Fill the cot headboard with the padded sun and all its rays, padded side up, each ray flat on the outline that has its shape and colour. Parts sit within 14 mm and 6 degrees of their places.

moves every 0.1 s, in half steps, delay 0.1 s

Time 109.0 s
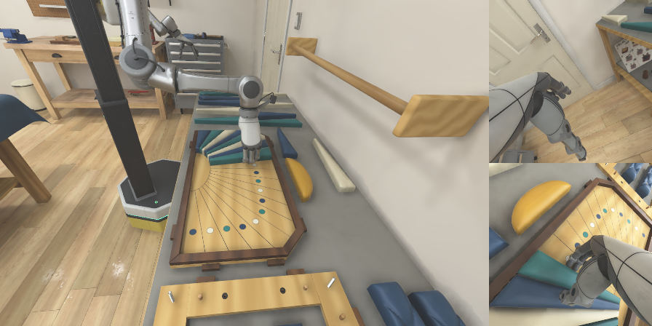C538 R508610407492590544516544412049t513518634i525583636m507583635r489584632e419545419 L394583675500600500402500482104t509510633i525388635m506387635r489387631e299482673

R500482498
R500466502500498500500
R505454524498488500500e502484486
R510454554496472500500
R517468594494456498500
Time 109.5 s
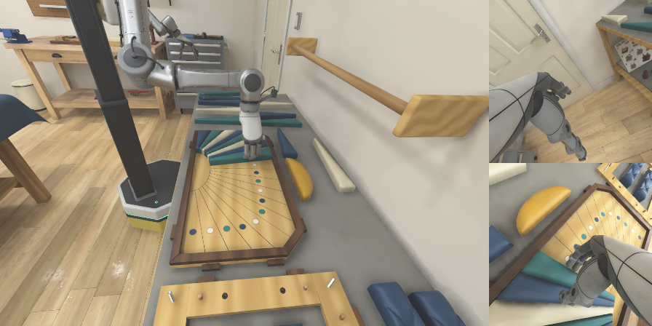C538 R509604409491590543519544412049t513518634i525583636m507583635r489584632e419543417 L394583675500600500402500482104t509510633i525388635m506387635r489387631e299482673

R522486623494444496500
R522496637494438496500
R523498643494434494500t500499500m500501500
R523500643496434492500
R523502643496434492500e545504521
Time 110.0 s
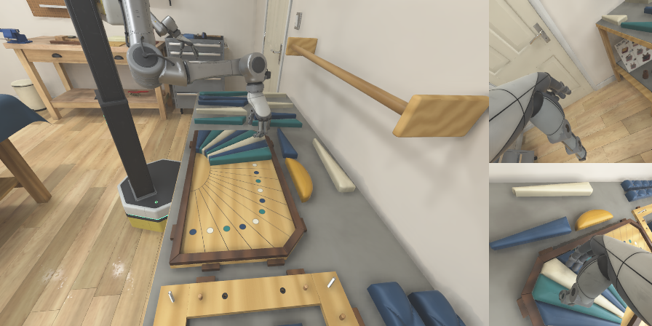C538 R514600440476593527561537430049t513518634i525583636m507583635r489584632e424544420 L395584675500600500402500482104t509510633i525388635m506387635r489387631e299482673

R521502643498434492500
R521500643498434490500i500501500r499501500
R521500645500434490500
R521502643500436490500
R519502643502436490500
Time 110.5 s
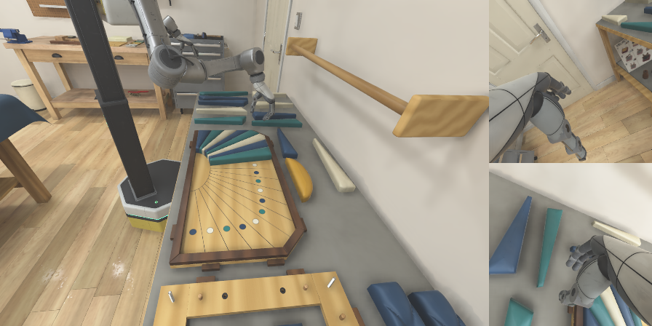C538 R520601477473596506593528476050t513518634i525584636m507584635r488585632e437545427 L394583675500600500402500482104t509510633i525388635m506387635r489387631e298482673

R519500641504434490500
R519500643506434490500
R521502641506436490500
R520502639508436490500
R518500639508434490500
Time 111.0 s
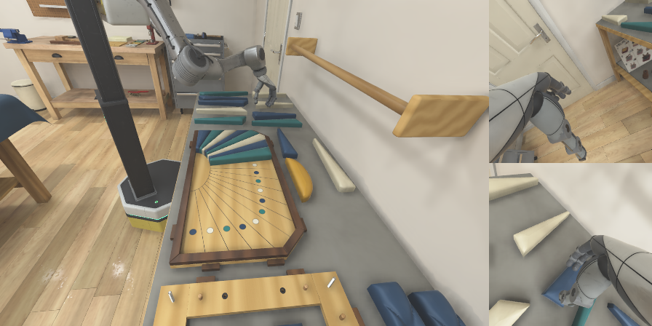C538 R526602515481598493592520534050t513518634i525584636m507584635r488585632e453547442 L394584675500600500402500482104t509510633i525388635m506387635r489387631e298482673

R518500639510434492500
R520500639510436492500
R520500637512436492500
R520500637512436494500
R520500637512436496500
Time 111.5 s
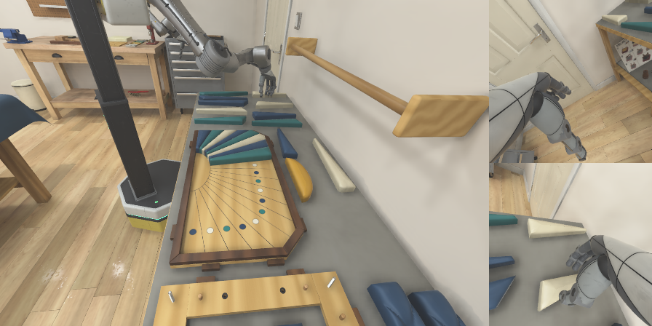C538 R531603552494599491557511581050t513518634i525584636m507584635r488585632e470543463 L394584675500600500402500482104t509510633i525388635m506387635r489387631e298482673

R520498631512438496500
R518498617512446498500
R515498596510456498500
R512496570508466498500
R507494544506478500500
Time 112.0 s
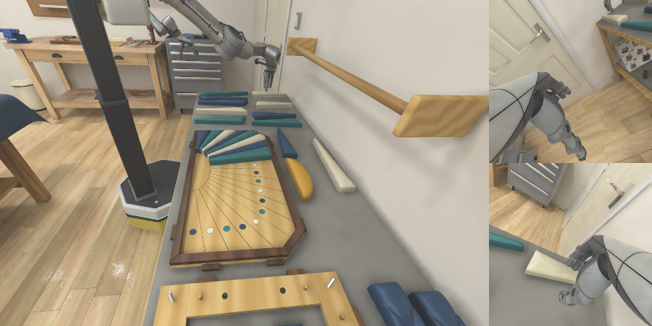C538 R537604585499600498508502600050t513518634i525584636m507584635r488585632e483533495 L394584675500600500402500482104t509510633i525388635m506387635r489387631e298482673

R503496520504490500500
hold
R500498498
hold
hold
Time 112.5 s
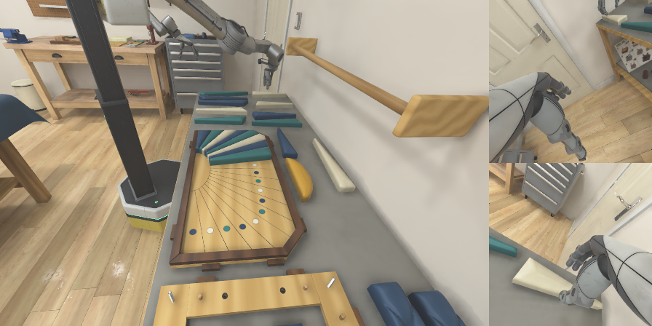C538 R538603591500600500498500600050t513518634i525584636m507584635r488585632e484530504 L394584675500600500402500482104t509510633i525388635m506387635r489387631e298482672

R498510498t500501500i500499500r500499500
R496524496500498500500t500502500i500498500m500498500r500498500
R496536496m500499500r500497500
R498542496t500507499i500496499m500498499r500494500
R498542498t500502500i500497500m500498500r500497500
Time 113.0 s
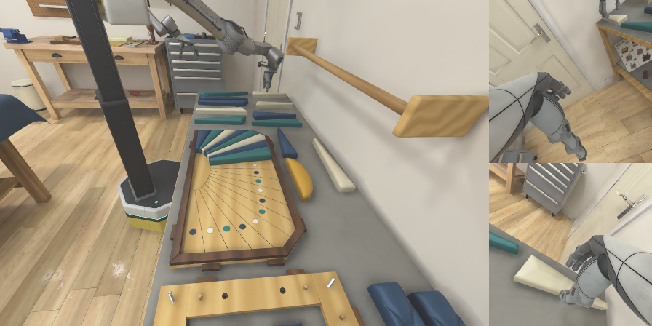C538 R538608591499600500497500600048t513519634i525582636m507583635r488583632e482530507 L394584675500600500402500482104t509510633i525388635m506387635r489387631e298482672

R498534498t501504500i500495500m500495500r500495500
R498518498t500503501r500494500
R498504496i500495500m500495500
Rt500499500i500495500m500495500r500494499
Ri500498500r500499499
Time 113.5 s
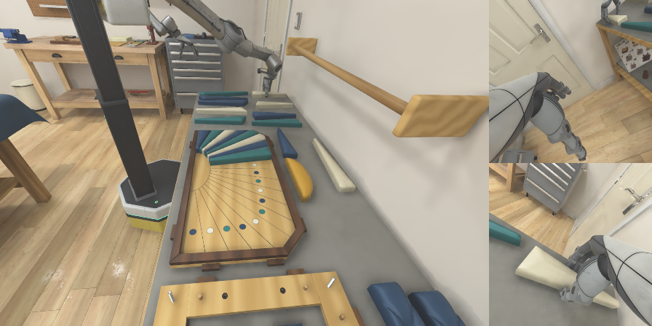C538 R538616591499600500497500600038t514523635i525577636m507577635r488576632e480531514 L394584675500600500402500482104t509510633i525388635m506387635r489387631e298482673

R498498496i500500499m500495500
Ri500501500m500495500
Rt501508499i500495500m500499500
Rt501516497i499491499m500498499r500499500
R498494496t502522495i499488497m499496498r500498500
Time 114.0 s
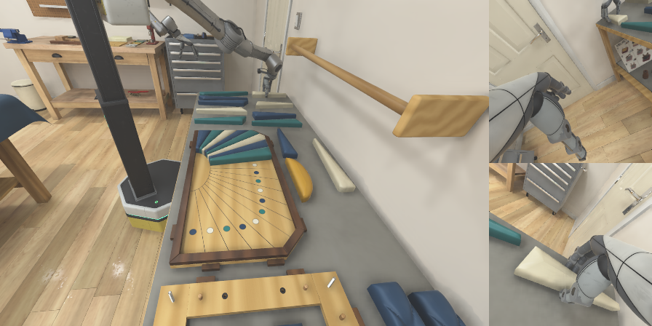C538 R538616591500600500497500600037t514521634i525575636m507573636r488575631e480531514 L394584675500600500402500482104t509510633i525388635m506387635r489387631e298482672

R498482496t502520496i499490497
R498466496t502520496i499488497m500493498r500498500
R496444490500504500500t501520496r500498499
R493432474498510500500t501520496r500497499
R488448432496528500500t501520496
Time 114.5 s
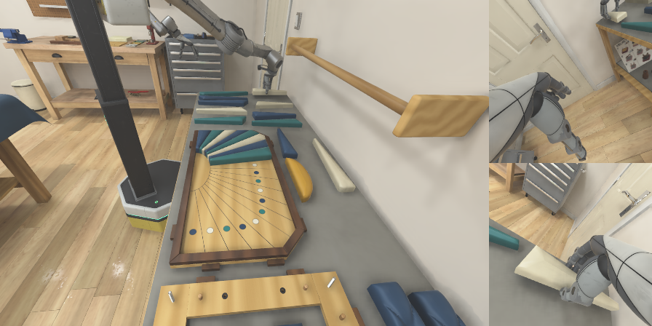C538 R538610591500600500499500600034t514523634i525574636m507574635r488574631e482531507 L394584675500600500402500482104t509510633i525388635m506387635r489387631e298482672

R483472395496546500500t501520496r500499500
R480488373496556502500t501520496
R478494365494560504500t501520496
R480498365494560504500t501520496r501498500
R480500365494560504500t501520496
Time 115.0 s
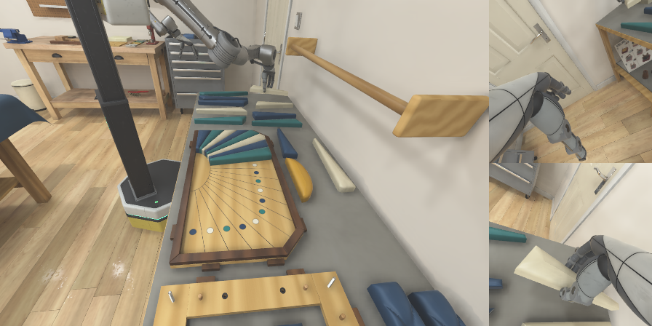C538 R533601565498600496538505592034t514523634i525573636m507574635r488574631e477539472 L394583675500600500402500482104t509510633i525388635m506387635r489387631e298482672

R480500365492560506500t501520495
R482500363492562506500t501520495r500497499
R482500363494562506500t501520495
R480500363494562508500t501520496
R482500361494562508500t501520496
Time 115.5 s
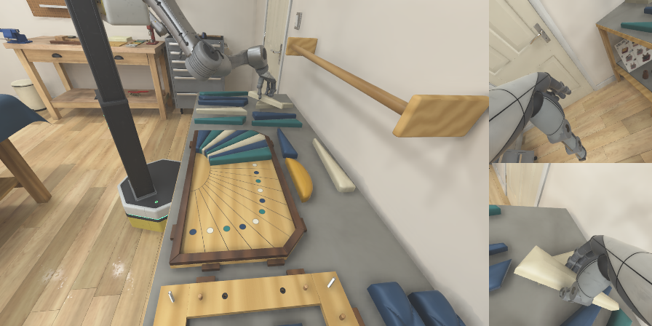C538 R528601530491599494581511558034t514523634i525573636m507573635r489573631e460544446 L394584675500600500402500482104t509510633i525388635m506387635r489387631e298482673

R482500361494562508500t501520496
R482500361496562508500t501520495r500498500
R480500361498560510500t501520495
R480500361498560510500t501520495
R480502361498562510500t501520496r500497499
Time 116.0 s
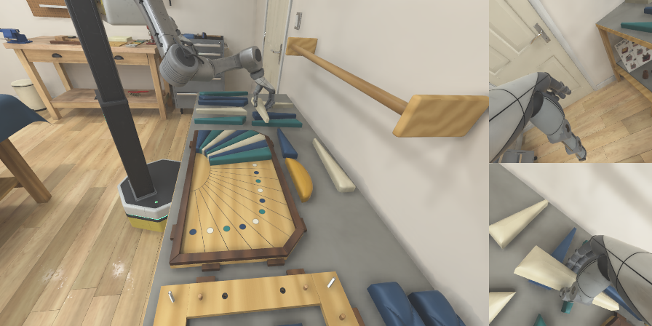C538 R523600494481598501598519506034t514523634i525573636m507573635r489573631e443545430 L394584675500600500402500482104t509510633i525388635m506387635r489387631e298482673

R480502361498562510500t501520496e449492462
R478502361498560508500t501520496e453490463
R477502359500562508500t501520495e453490469
R477502359502562508500t501520495
R477502357502562508500t501521495r500498500
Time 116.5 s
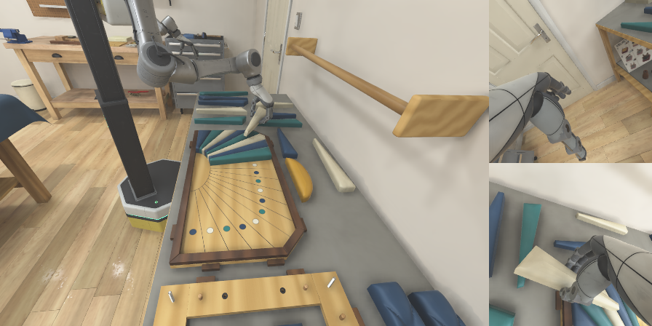C538 R517601459478596514585526454034t514523634i525573636m507573635r489573631e428543420 L394584675500600500402500482104t509510633i525388635m506387635r489387631e298482673

R475504359504562508500t501520496
R475502359504562506500t501520496
R476502361504560506500t501520496r500497499
R474502363506560506500t501520495
R474502369506558504500t501520495e492490488
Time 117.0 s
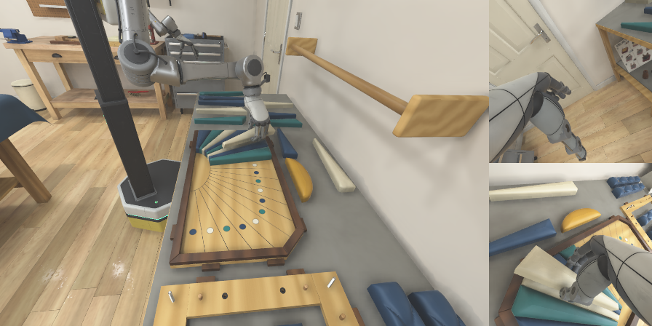C538 R512601423485594530547534418034t514523634i525573636m507573635r489573632e419541415 L394583675500600500402500482104t509510633i525388635m506387635r489387631e298482673

R476502385504550504500t501520495
R479502405502542502500t501520496
R484502432502530502500t501520496
R489500454502520502500t501520496
R493498476500512500500t501520495
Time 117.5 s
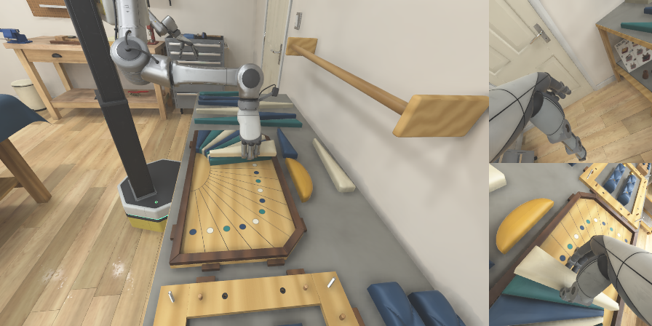C538 R507601396497592539509539409034t514523634i525573636m507573635r489573631e418539413 L394583675500600500402500482104t509510633i525388635m506387635r489387631e299482673

Rt501520495
Rt501520495
Rt501520496
R498502498t501520496
R498512496498496502500t501520496
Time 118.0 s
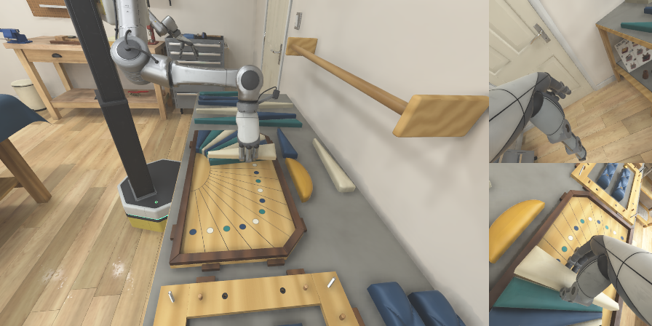C538 R507601393499592539504539408034t514523634i525573636m507573635r489573631e418539413 L395583675500600500402500482104t509510633i525388635m506387635r489387631e299482673

R498524496498494502500t501515497i499492498m499495498r500498500
R498532496498494500500t500505499i500497499m500498499r500499500
R500534498t500501500i500499500m500499500
R500530502t500501500i500499500r500499500
R500524502t500501500i500501500m500501500r500501500
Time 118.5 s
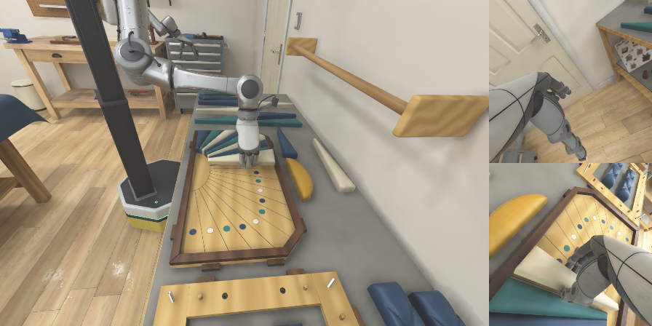C538 R507608392497592538507538408036t514521634i525574636m507573635r489573632e419540415 L395583675500600500402500482104t509510633i525388635m506387635r489387631e299482673

R500516502t500501500r500502500
R500510500t500499500i500503500m500504500r500504500
R500502500t499495500i500508500m500509500r500508500
Rt499493499i500509500m500509500r500509500
R498494500502502500500t500497500
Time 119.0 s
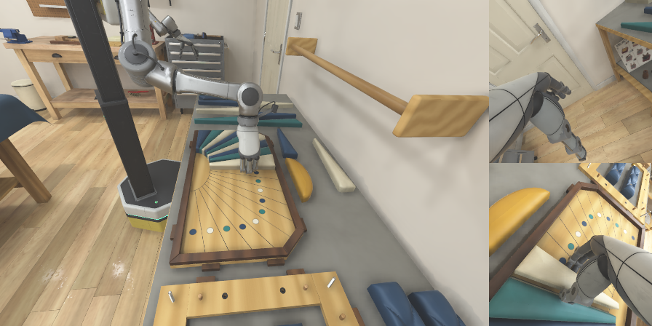C538 R507612393497592538507538408043t513519635i525578636m507578636r489577632e420542416 L395583675500600500402500482104t509510633i525388635m506387635r489387631e299482673

R498494502504504500500t500501500i500502500m500501500
R500494502506508500500
R502494502508510500500t500502500
R502492502506510500500
R502492504504508500500t500501500
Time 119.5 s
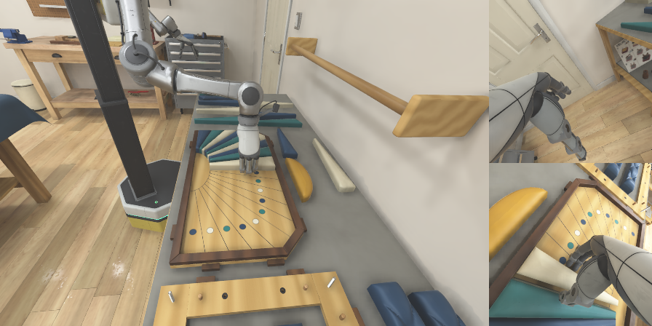C538 R508611393499591542502542409050t513517634i525584636m507583636r489584632e421542417 L394583675500600500402500482104t509510633i525388635m506387635r489387631e299482673

R502496510504504500500
R502496514
R500498512
R502498508
hold
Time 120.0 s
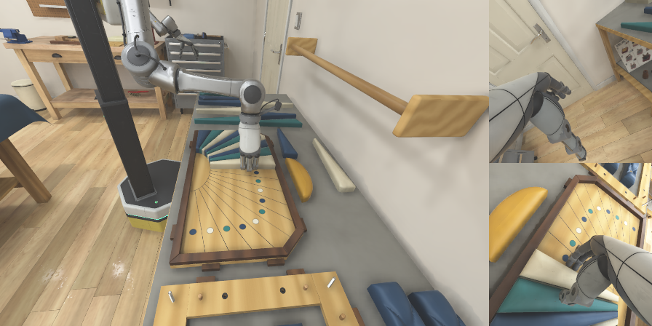C538 R509610396500590544499544410049t513518634i525584636m507583636r489584632e422543418 L395583675500600500402500482104t509510633i525388635m506387635r489387631e299482673

hold
hold
R498482498
R498466500500498500500
R502454514498486500500e495482480
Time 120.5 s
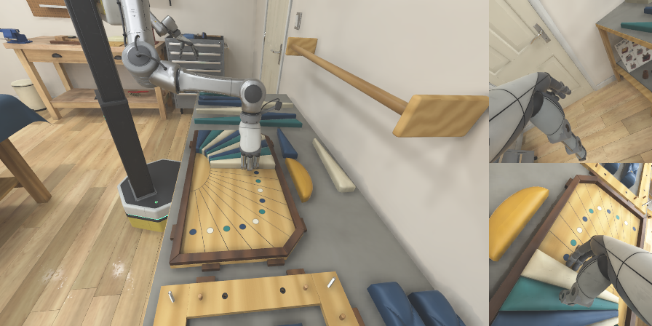C538 R509609396500590544499544410049t513518634i525584636m507583636r489584632e422542417 L395583675500600500402500482104t509510633i525388635m506387635r489387631e299482673

R509452534496470500500
R518466559492450498500
R523484579492436498500m499501500
R525496591492428496500
R525500595492424494500
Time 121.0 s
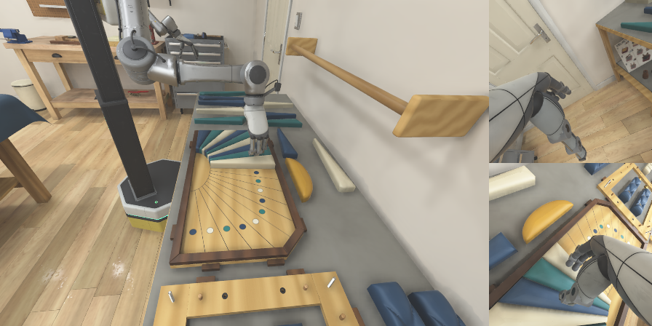C538 R512600408487592537530539413049t513518634i525584636m507583636r489584632e422539414 L394583675500600500402500482104t509510633i525388635m506387635r489387631e299482673

R523502595494424494500
R521502597494424492500e516488495
R521504597496424490500e518486495
R521502595498424490500
R521502595500426490500
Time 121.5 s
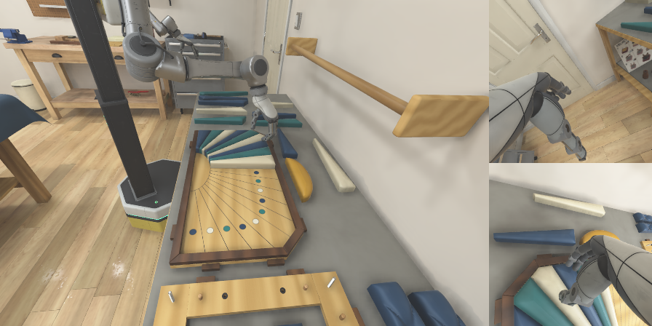C538 R518601432474595514582530451050t513518634i525584636m506584636r489584632e425536413 L394583675500600500402500482104t509510633i525388635m506387635r489387631e299482673

R523502597500424488500
R521502595502424488500
R519502595504424488500
R519502595506424488500
R521502593506426490500
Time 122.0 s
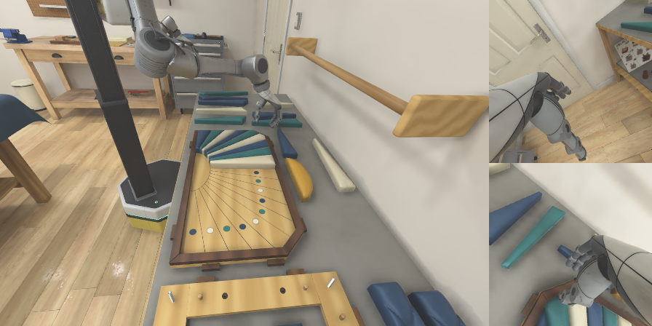C538 R524602457479598496596521516050t513518634i525584636m506584636r489584632e434533414 L395584675500600500402500482104t509510633i525388635m506387635r489387631e299482673

R521502591508426490500
R521502591510424490500
R519502591512424492500
R521500591512426494500
R523500589512426496500
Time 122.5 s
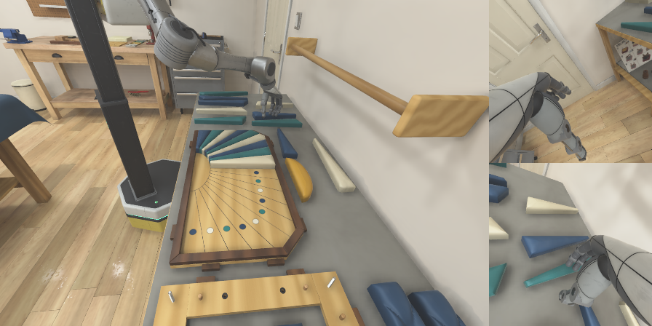C538 R530603482493599491565512576050t513518634i525583636m506584636r489584632e450526418 L395583675500600500402500482104t509510633i525388635m506387635r489387631e298482673

R521500583512430496500
R518498573512438498500
R516498562510450498500
R512496548508462500500
R507496532504474500500
